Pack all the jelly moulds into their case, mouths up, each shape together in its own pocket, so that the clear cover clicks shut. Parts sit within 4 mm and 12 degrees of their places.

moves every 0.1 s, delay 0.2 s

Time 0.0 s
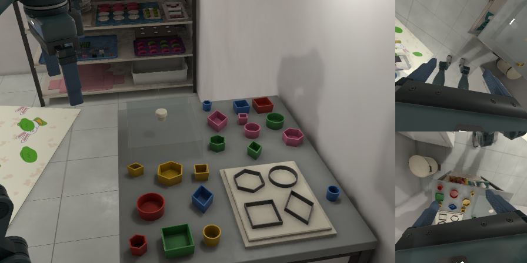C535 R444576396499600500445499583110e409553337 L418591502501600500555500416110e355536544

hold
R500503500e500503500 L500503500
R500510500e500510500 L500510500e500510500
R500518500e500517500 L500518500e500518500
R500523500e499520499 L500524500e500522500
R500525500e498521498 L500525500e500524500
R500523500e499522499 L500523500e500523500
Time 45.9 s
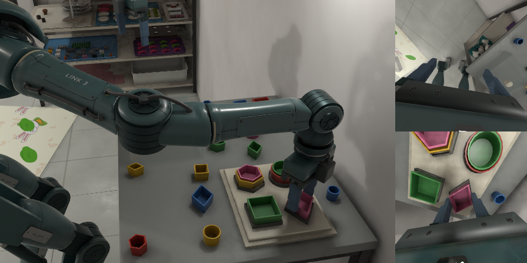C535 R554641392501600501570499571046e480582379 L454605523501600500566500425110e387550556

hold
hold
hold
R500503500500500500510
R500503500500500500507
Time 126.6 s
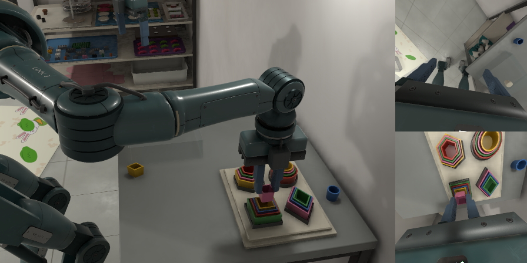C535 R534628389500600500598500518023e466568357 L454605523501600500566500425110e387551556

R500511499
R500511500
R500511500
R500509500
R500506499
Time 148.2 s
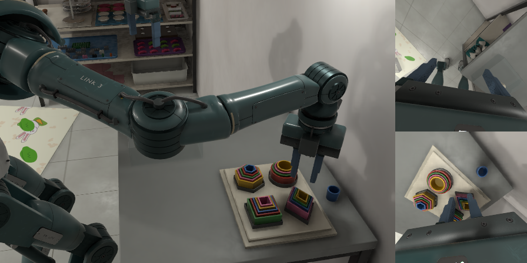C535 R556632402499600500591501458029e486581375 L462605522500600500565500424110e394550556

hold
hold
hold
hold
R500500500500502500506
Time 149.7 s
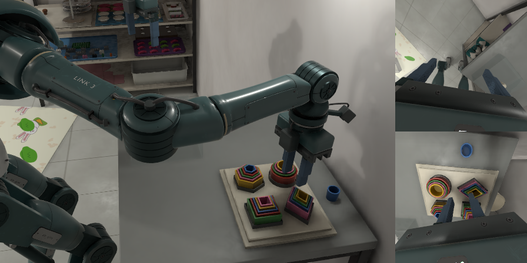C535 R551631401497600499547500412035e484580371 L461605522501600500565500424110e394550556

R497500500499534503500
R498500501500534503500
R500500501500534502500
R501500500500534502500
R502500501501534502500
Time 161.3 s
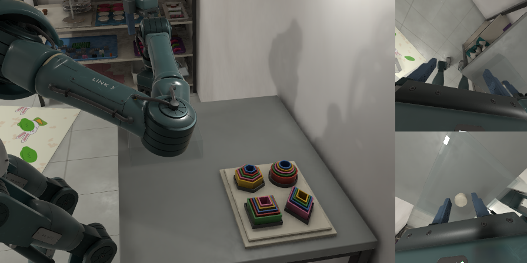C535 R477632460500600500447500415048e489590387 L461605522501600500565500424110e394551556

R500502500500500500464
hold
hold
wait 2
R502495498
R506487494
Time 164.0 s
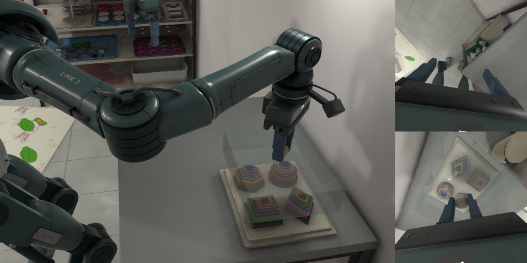C535 R542617402500600500447500415029e479573363 L461605522501600500565500424110e394551556

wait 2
R500502501500499500500
R499506502
R499513501500499500500
R499517500500499500500
R500519500500499500500
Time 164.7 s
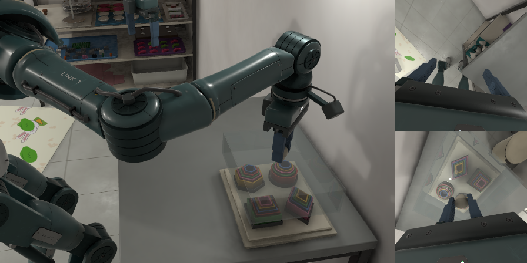C535 R542619402500600500447500415029e479573363 L461605522501600500565500424110e394551556

R500519500
R500517500
R499513500
R499510500
R499508499
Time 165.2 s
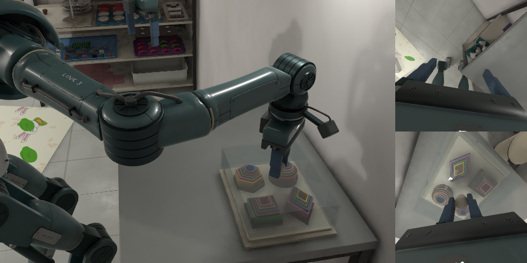C535 R542629402500600500448500414029e479575363 L461605522501600500565500424110e394551556

R500505500
R500506501
hold
R500506501
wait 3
R500508501
R500509500
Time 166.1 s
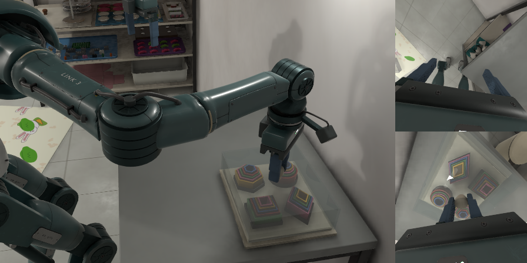C535 R542630402501600500448500415029e478575363 L461605522501600500565500424110e394551556

R500512500
R500512501
R500512502
R500513502
hold
R500512502
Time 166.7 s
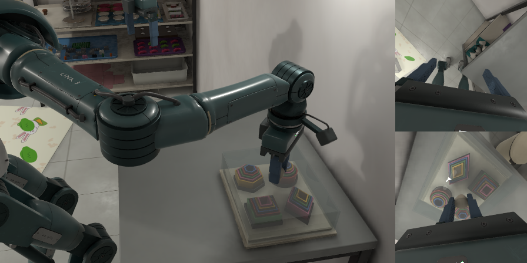C535 R542631401501600501448501415029e478575362 L461605522501600500565500424110e394550556

R500509502
R500506502
R500501502
R500497502
R500494502
R499493502
R499493502
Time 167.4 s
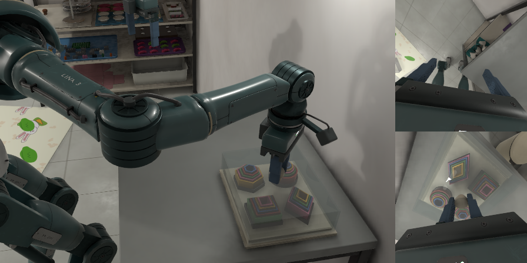C535 R542631401501600501448501415029e478575362 L461605522501600500565500424110e394551556

hold
hold
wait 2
R500498500
R500501500500500500540
R499500500500500500540
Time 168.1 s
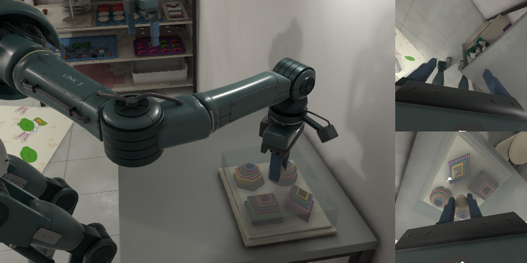C535 R542630402500600500448500414029e478575363 L462605522500600500565500424110e394550556

R498499500500500500537
hold
hold
hold
R500501500
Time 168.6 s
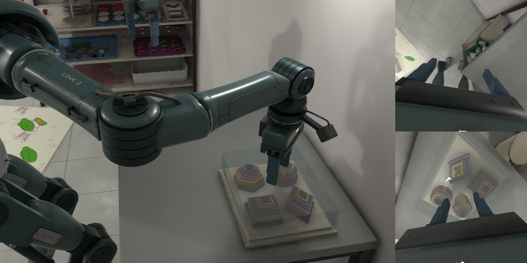C535 R542630402500600500448501414060e478575363 L461605522501600500565500424110e394550556

hold
hold
R500499500
R500496500
R499488500
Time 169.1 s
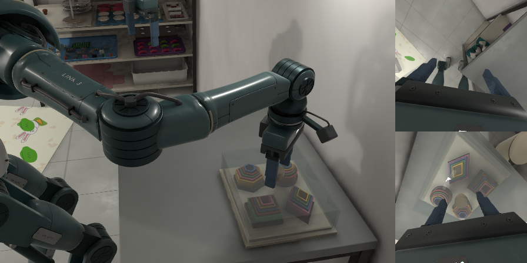C535 R542630402500600500448500414070e478575363 L461605522501600500565500424110e394551556

R497478501
R490466503
R482456505
R475453507
R472455508
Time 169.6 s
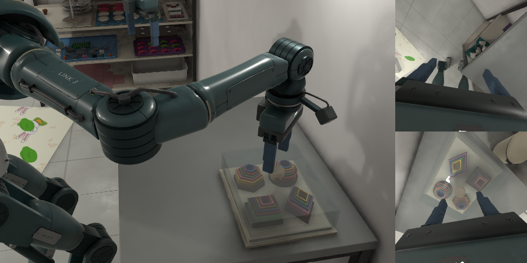C535 R539619403500600500448500414070e478573362 L461605522501600500565500424110e394551556

R477466506
R485479504
R493490502
hold
hold
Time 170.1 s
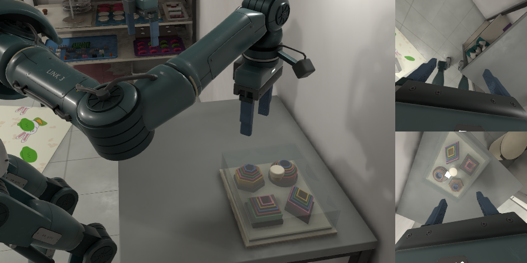C535 R528601406500600500449500414070e475568358 L461605522501600500565500424110e394551556

hold
hold
hold
hold
hold
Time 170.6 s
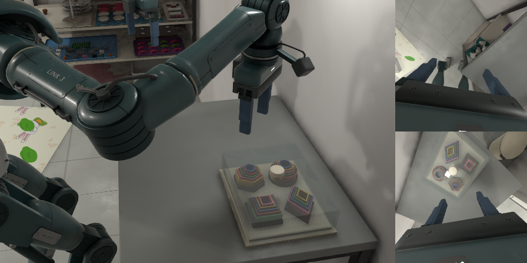C535 R528600406500600500449500414070e475568358 L461605522501600500565500424110e394551556

hold
hold
hold
hold
hold
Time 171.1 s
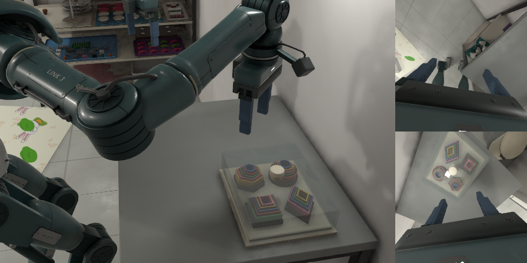C535 R528600406500600500449500414070e475568358 L461605522501600500565500424110e394551556

done
